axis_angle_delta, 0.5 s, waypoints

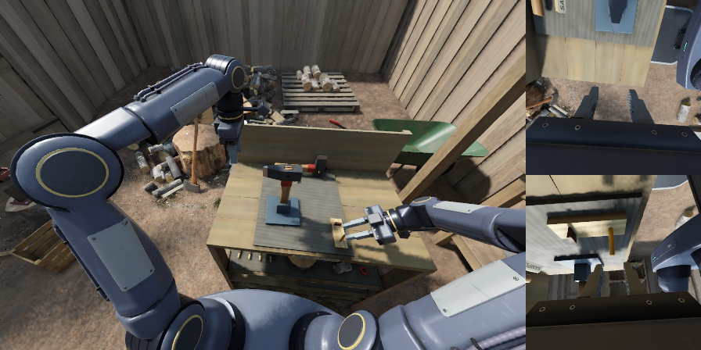R 367 -252 98, -2 77 -64, -100 -3 0, 31. L 470 140 321, 0 1 -100, -100 -3 0, 45. Base. Camera 53 8 664, 70 8 -71, 11 -99 0

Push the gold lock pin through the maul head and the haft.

right position: 0.0 0.1 -2.3; rotation: 0.56 0.80 -0.19 0.1; gripper: 0.0
left position: 0.0 0.1 0.0; rotation: 0.98 -0.15 0.13 0.4
base: 0.1 0.0 0.0
